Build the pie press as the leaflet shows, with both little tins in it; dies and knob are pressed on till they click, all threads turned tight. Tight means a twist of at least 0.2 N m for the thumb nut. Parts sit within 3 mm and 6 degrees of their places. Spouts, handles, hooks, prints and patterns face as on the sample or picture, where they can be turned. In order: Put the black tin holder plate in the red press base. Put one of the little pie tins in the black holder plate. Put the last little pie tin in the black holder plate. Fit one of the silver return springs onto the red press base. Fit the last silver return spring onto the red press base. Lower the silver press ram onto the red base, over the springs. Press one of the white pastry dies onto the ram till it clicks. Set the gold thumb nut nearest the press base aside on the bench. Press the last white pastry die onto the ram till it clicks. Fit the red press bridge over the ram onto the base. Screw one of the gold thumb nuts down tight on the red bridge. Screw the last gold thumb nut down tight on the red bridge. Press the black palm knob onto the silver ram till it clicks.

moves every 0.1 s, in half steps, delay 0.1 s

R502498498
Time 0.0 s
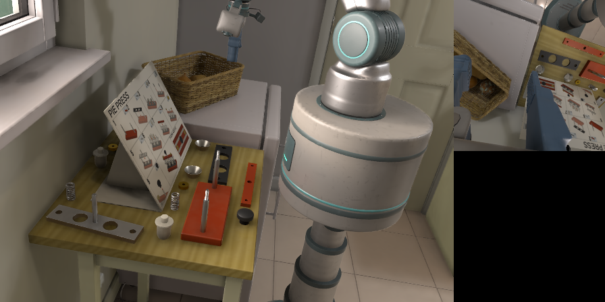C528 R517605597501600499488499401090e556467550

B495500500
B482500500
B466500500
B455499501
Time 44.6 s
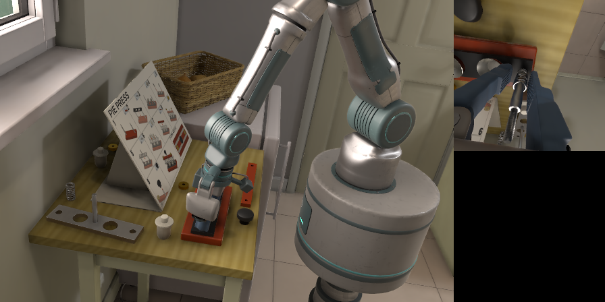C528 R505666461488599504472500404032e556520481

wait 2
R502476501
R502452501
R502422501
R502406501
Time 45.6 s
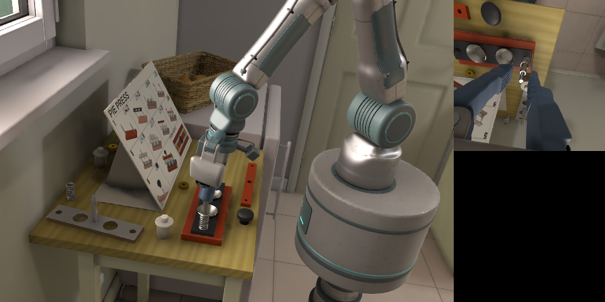C528 R505643461488599504472500404032e572510489

R410464506509518516500
R385478510511522520500
R373492513511526524500
R368498516509526527500
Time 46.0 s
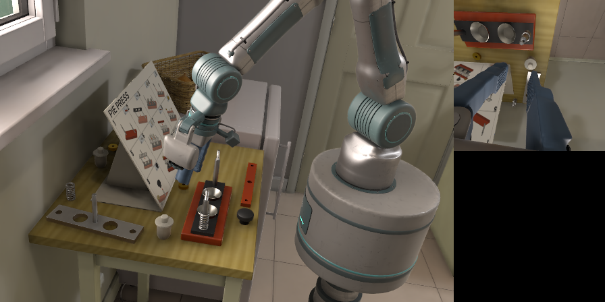C528 R488634462480597510461502408040e568511488

R370504515509526529500
R371508514509526529500
R382514512506522526500
R395518512505518526500
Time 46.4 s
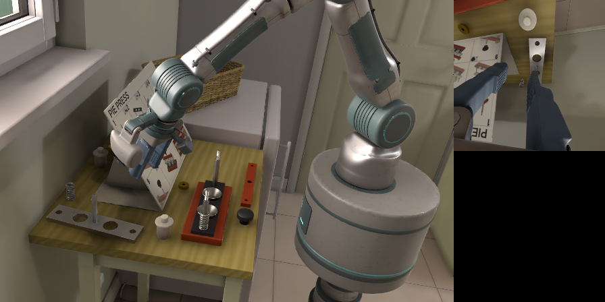C528 R461635465466592522445499417040e554520483

R418524510504514522500
R439528507504510518500
R464530504502506512500
R481526503
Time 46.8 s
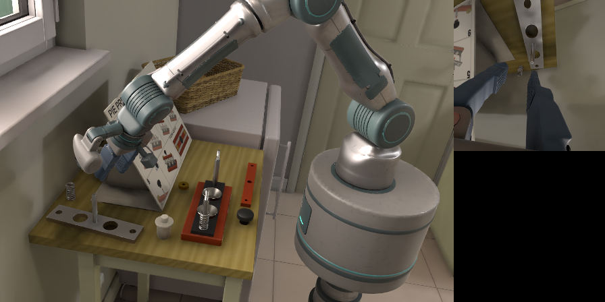C528 R443640467457586529436494423040e543530479

R496516501
hold
hold
hold
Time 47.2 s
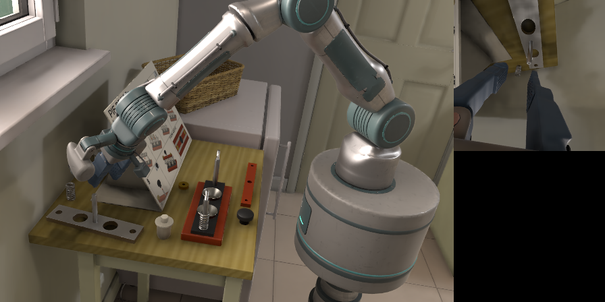C528 R440644467455584530436493424040e541533478

R488504514503498500500
R471512527507496502500
R445522544510492502500
R431530555513488502500
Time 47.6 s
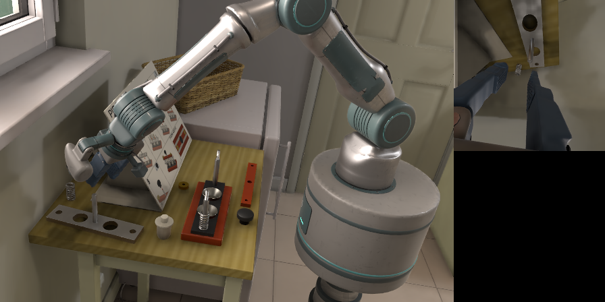C528 R438646469455584531437494423040e539535479

R425534566511486501500
R429536568511488501500
R442534567506492501500
R458532555501494502500
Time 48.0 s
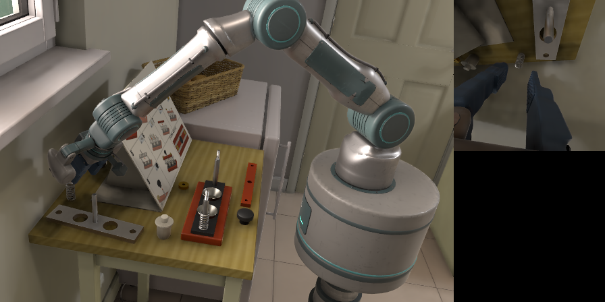C528 R423653481452581533443500418040e529545483

R478526539
R491522523
R498512508498498501500
hold
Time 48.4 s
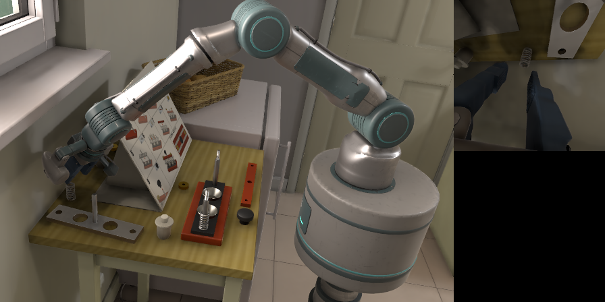C528 R417659489451581532446501416040e524551487

hold
hold
R500516504
R500534507
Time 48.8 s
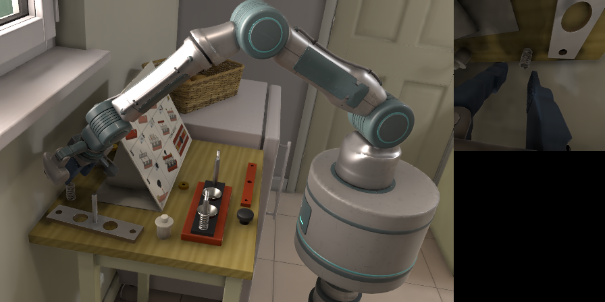C528 R416660490450581531446500416040e524551487

R502546506
R501542502501500502500
R503536501
R503526501
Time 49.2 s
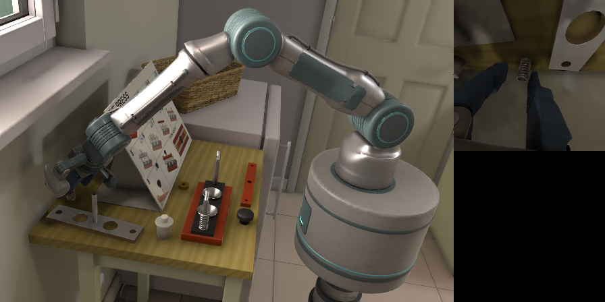C528 R416669490450581532446500416040e521556487

R505512504
R506502506
hold
hold
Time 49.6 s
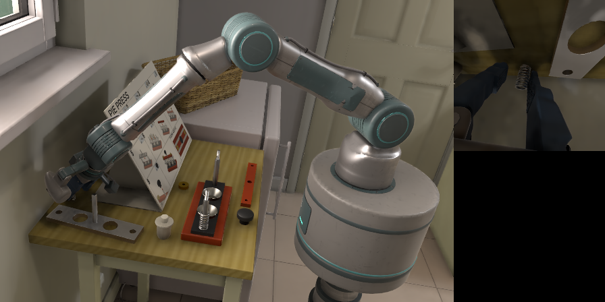C528 R416672491450581532446500416040e520558487

R503496501500500500475
hold
hold
R502498503
hold
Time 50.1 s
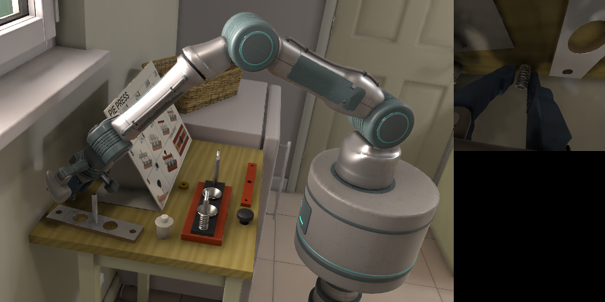C528 R417672491450581532446500416021e520558487

hold
R503498501500500500494
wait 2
R506476498
R512454492500502500500
R529432475502508499500
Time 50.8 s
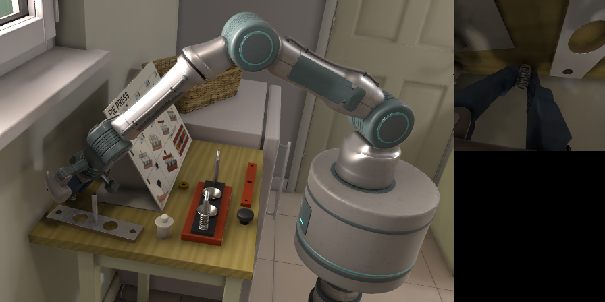C528 R417671491450581532446500416021e521557487

R551426458505516497500
R573418447504526495500
R591416449499534496500
R607420459496538495500
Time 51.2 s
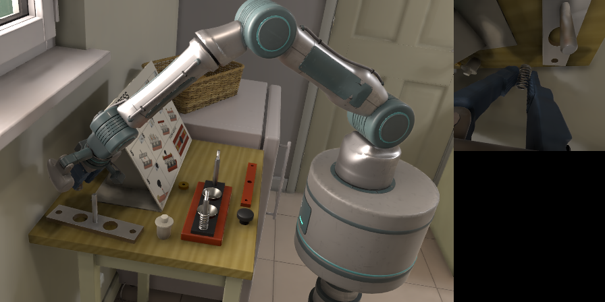C528 R428655482456581540436503423021e531544480

R618426472493540495500
R626434488493544496500
R631442505494546495500
R632450530496546495500
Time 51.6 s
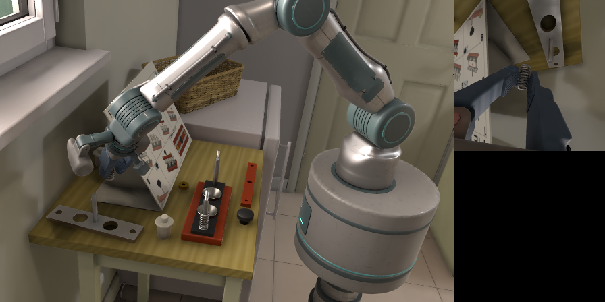C528 R448642476468583546419501441021e541533478

R630454553498544496500
R626460571499544497500
R620464581501544498500
R616470587503542499500
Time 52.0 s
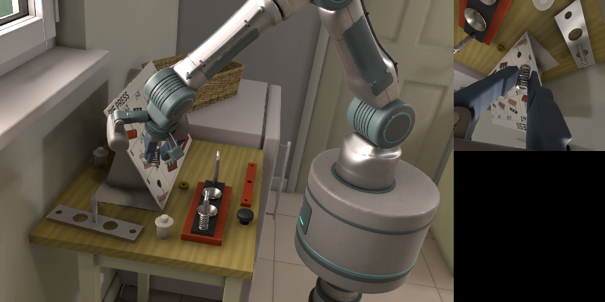C528 R473633485483584551405501467021e554521483

R610472590504540499500
R603478588506538499500
R592486581508534501500
R578500567508528501500
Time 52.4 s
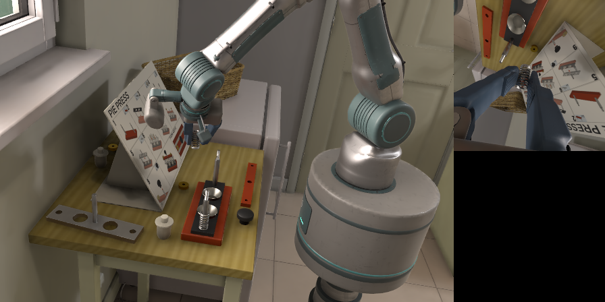C528 R495628502498583556400501494021e565512491

R562510553506522502500
R539522535504514500500
R521524518
R509518507
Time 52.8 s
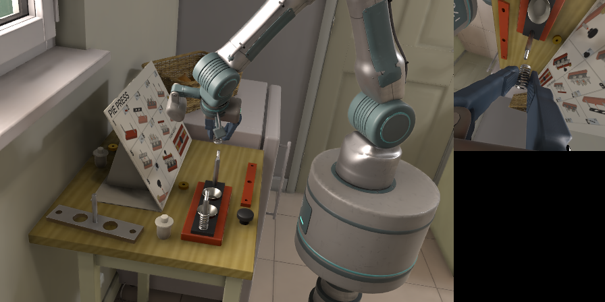C528 R507630513506581559400500510021e568510495

hold
hold
hold
R502518504500502502500
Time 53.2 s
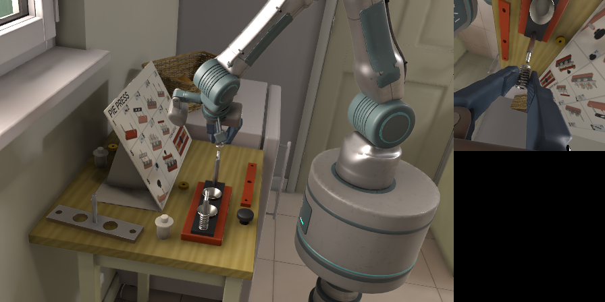C528 R508632514507581559401501510021e567511494

R502540504
R502556504500502500500
R502558500
R502560502
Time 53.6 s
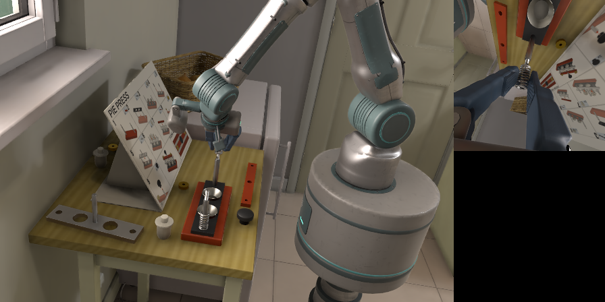C528 R508639514507580559401500511021e562513493

R502562500
R502562502
R502560502
R502552502
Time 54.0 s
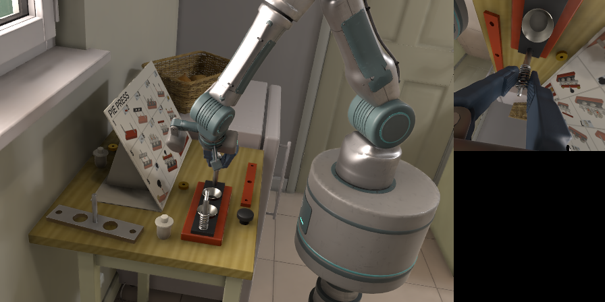C528 R508652514507580559401500512021e553520490

R500544502
R500532502
R500522502
R500510502
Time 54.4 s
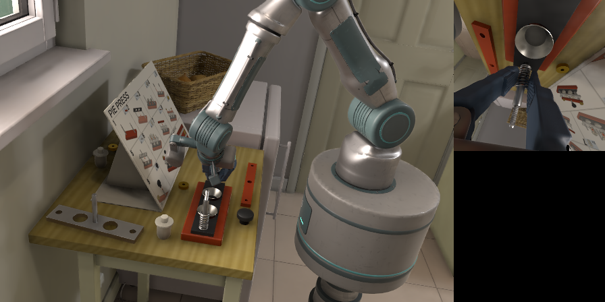C528 R509662514507580559401500512021e546525488

hold
hold
R502502502498500500512
hold
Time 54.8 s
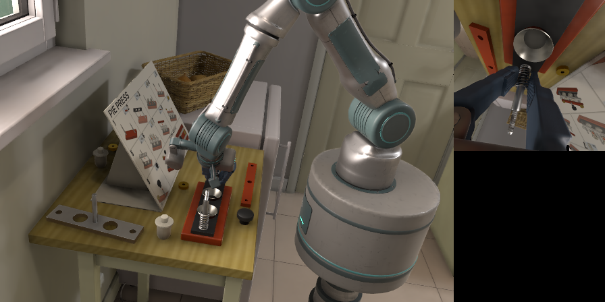C528 R509663514507580559401500512021e545526488

hold
R502498502
R500496502
R498496502
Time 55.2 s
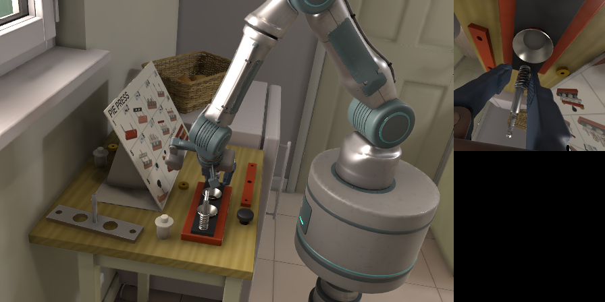C528 R509664514507581559401501512033e545526488

R496498502
hold
hold
hold
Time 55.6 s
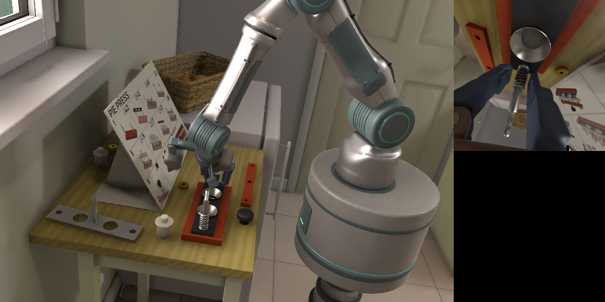C528 R508664514507581559401500512033e545526488

R502474500
R502448500
R504416502
R504400502
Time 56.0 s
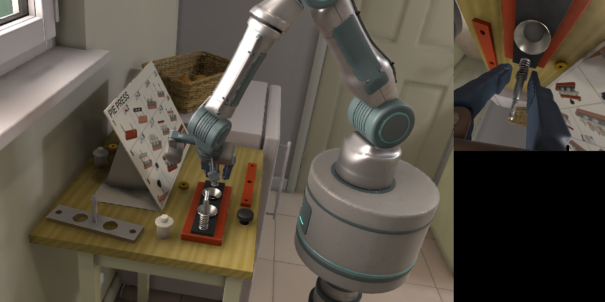C528 R508657514507581559401500512033e548523489

R500394500500498500500
R495406494500496498500
R478428480495486491500
R456450462486474483503
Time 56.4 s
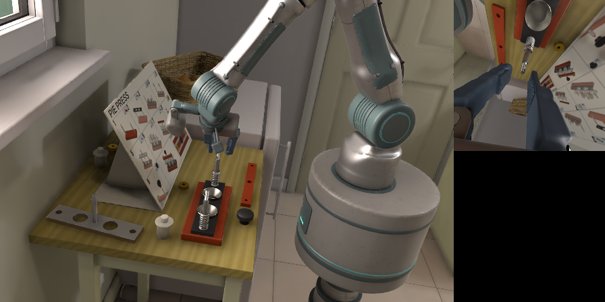C528 R507638513506581558400501509033e562513493

R435472441479460477500
R422486428475450473500
R413496419473442473500
R411502419471440475500
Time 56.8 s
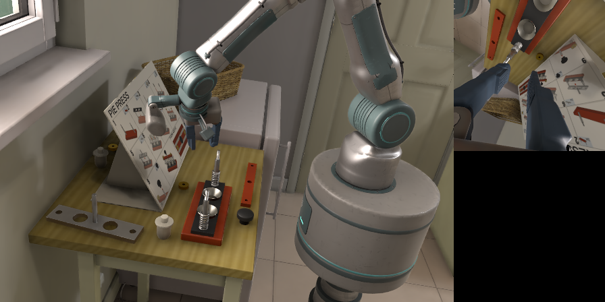C528 R493633500505588547404517479036e561514492

R411506418470438478500
R410508421471436483500
R407510422471434486500
R407514425472432487500
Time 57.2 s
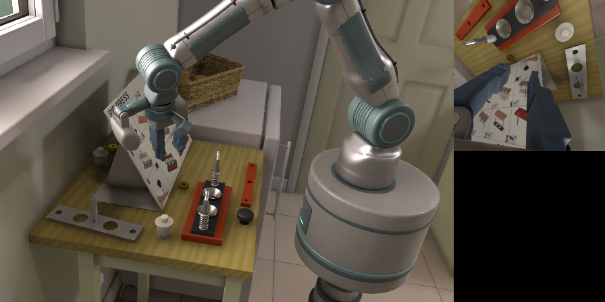C528 R474634483503595530426522437036e551521489

R405518433472432491500
R407520442472434493500
R410524457475440496500
R419528470478446499500
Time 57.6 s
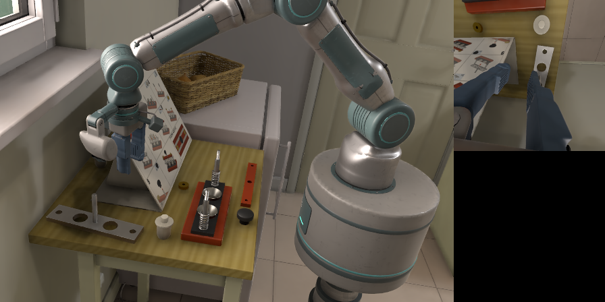C528 R455638470501599512465512407036e539532487

R431534482483458499500
R447536491488470501500
R467538497492482501500
R484532500494492503500
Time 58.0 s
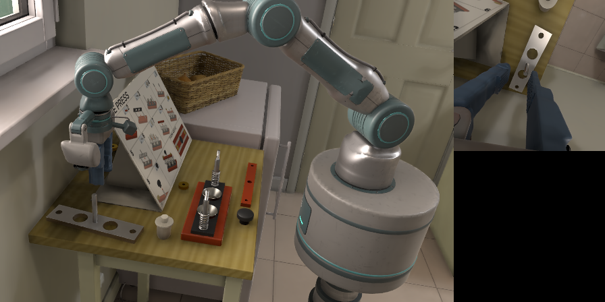C528 R442645466500600502491502400036e529544487

R496516502
hold
R502498502500500500500
hold
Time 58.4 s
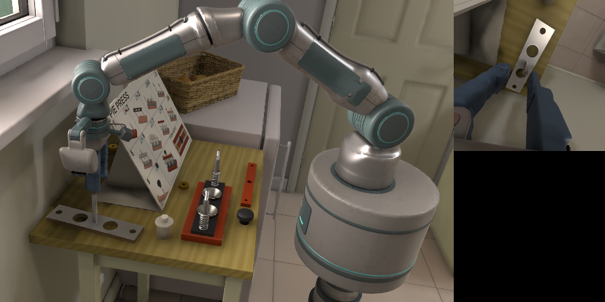C528 R440649466500600500493500400036e527547487

hold
R500518502
R500542502
R502564504
